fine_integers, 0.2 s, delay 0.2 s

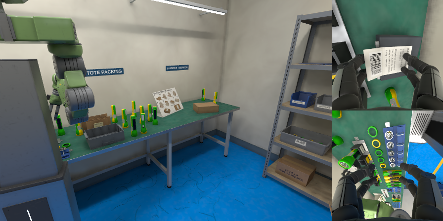R 379 -2 295, 5 38 -92, -99 -10 -10, 55, tips 18 -36 146, 18 36 147, -18 36 147, -18 -36 147. L 674 281 84, 29 3 -96, 95 10 29, 67, tips 19 42 147, 18 -41 147, -18 -41 147, -18 41 147. Base. Camera -813 -334 654, 88 -34 -32, -37 -93 -1
37855,-241,29454,-20958,18543,3045,5533,1819,-3551,14648,1842,3582,14652,-1842,3583,14678,-1842,-3589,14662,67416,28132,8390,19567,21743,3270,6738,1864,4203,14681,1842,-4136,14706,-1842,-4149,14673,-1842,4150,14700,0,0,0

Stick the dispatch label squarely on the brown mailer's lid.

37774,-240,29487,-20957,18536,3037,5620,1819,-3587,14636,1842,3669,14673,-1842,3646,14688,-1842,-3592,14668,67071,28059,9094,19558,21727,3296,4360,1863,3199,14596,1842,-2960,14572,-1842,-3028,14544,-1842,2954,14568,-4,-3,0
